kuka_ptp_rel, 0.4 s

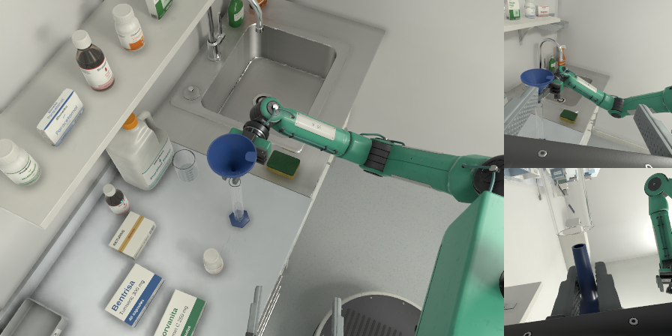R joints 41 21 -20 87 -67 73 121, 649 -77 305, 0 100 0, -100 0 0, 18. L joints 52 45 7 135 -70 74 6, 385 185 556, 30 -94 -16, -96 -29 -4, 110. Torso joints 754. Camera 373 338 1241, 22 -43 -87, -90 -43 -2

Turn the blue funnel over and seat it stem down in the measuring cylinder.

R: PTP_REL {A1 -1.40, A2 -0.18, A3 -0.49, A4 -1.10, A5 -0.03, A6 0.06, A7 -2.46}
R: GRIP(11.9)
